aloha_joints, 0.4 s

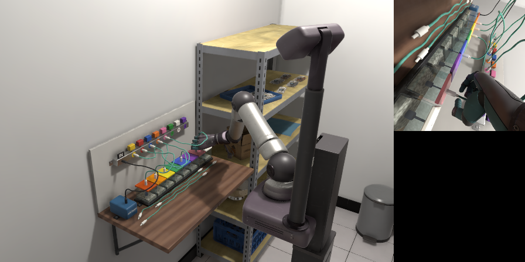R joints 32 63 -14 79 -73 -69 -32, 666 -294 979, 89 -25 -38, 27 96 2, 7, tips 18 31 106, 18 63 108, 7 44 74, -10 40 66, -21 39 60. Torso joints 760. Base. Camera -328 1153 1854, 51 -76 -41, -83 -56 0
[0.567, 1.091, -0.253, 1.384, -1.267, -1.213, -0.567, 0.08, 0.018, 0.031, 0.106, 0.018, 0.063, 0.108, 0.007, 0.044, 0.074, -0.010, 0.040, 0.066, -0.021, 0.039, 0.060, 0.760, 0.000, 0.000, 0.000]

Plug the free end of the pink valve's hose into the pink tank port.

[0.568, 1.063, -0.258, 1.428, -1.271, -1.223, -0.581, 0.12, 0.018, 0.028, 0.106, 0.018, 0.065, 0.108, 0.007, 0.044, 0.074, -0.010, 0.041, 0.066, -0.021, 0.039, 0.060, 0.760, 0.000, 0.000, 0.000]
